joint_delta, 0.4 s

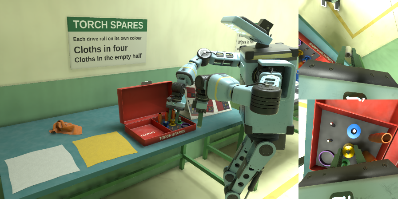R joints 105 -5 -131 72 -64 39 -13, 477 77 52, 7 26 -96, 98 -21 1, 35. L joints 96 82 -90 132 -93 89 -130, 303 365 183, 0 1 -100, 0 100 1, 18. Torso joints 513. Base. Camera 290 1472 665, 23 -92 -32, -97 -25 4

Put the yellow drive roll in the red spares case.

R500500500500500500500515 L500500500500500500500495 B500500500
